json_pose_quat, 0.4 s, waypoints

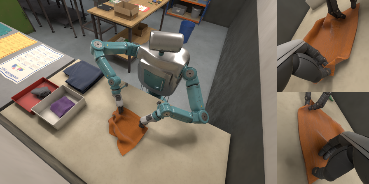R 527 -74 818, 3 4 -100, 67 74 5, 33, tips 15 24 124, 21 71 125, 4 73 126. L 534 145 826, 1 -1 -100, -76 65 -1, 1, tips 18 -42 123, 22 -59 126, 4 -57 125. Base. Camera 907 268 1684, -54 -29 -79, -55 83 7
{"right": {"position": [0.527, -0.074, 0.818], "rotation": [0.009, 0.359, 0.933, 0.023], "gripper": 0.033, "thumb": [0.015, 0.024, 0.124], "index": [0.021, 0.071, 0.125], "middle": [0.004, 0.073, 0.126]}, "left": {"position": [0.534, 0.145, 0.826], "rotation": [0.003, -0.416, 0.909, -0.006], "gripper": 0.001, "thumb": [0.018, -0.042, 0.123], "index": [0.022, -0.059, 0.126], "middle": [0.004, -0.057, 0.125]}, "base": [0.000, 0.000, 0.000]}

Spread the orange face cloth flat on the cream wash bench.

{"right": {"position": [0.523, -0.080, 0.813], "rotation": [0.005, 0.359, 0.933, 0.018], "gripper": 0.064, "thumb": [0.016, 0.000, 0.123], "index": [0.021, 0.079, 0.125], "middle": [0.004, 0.079, 0.125]}, "left": {"gripper": 0.000, "thumb": [0.017, -0.059, 0.115], "index": [0.020, -0.043, 0.120], "middle": [0.005, -0.050, 0.122]}}
